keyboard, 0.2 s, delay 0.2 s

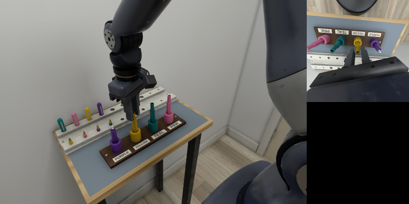R -69 337 430, 1 100 0, -51 0 -86, 20. Base. Camera 434, -2 57 82, 100 3 0

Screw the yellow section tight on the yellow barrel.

> q22
